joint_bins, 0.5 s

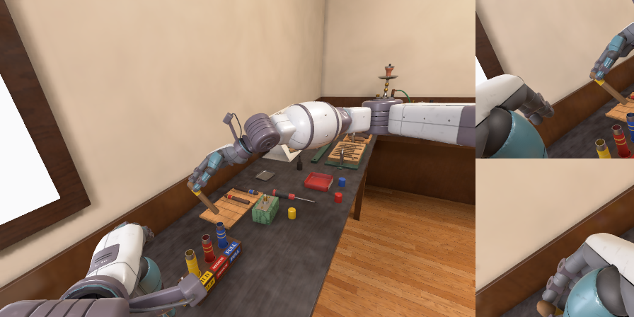R joints 105 47 -79 110 50 -54 127, 814 -28 260, 23 80 -56, 84 -45 -31, 14, tips 21 41 153, 34 76 155, 9 76 154. L joints 54 71 -23 130 63 -45 34, 646 229 265, 27 -37 -89, -86 32 -40, 119, tips 22 14 152, 30 -130 154, 6 -130 154. Torso joints 440. Base. Camera 327 346 592, 59 -70 -40, -79 -61 -10

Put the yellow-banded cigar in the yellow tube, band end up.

97 130 141 135 94 200 127 1 128 128 128 128 128 128 128 128 128 128 128 128 128 128 128 128 255 128 128 128 128 128 128 128 128 128 128 128 128 128
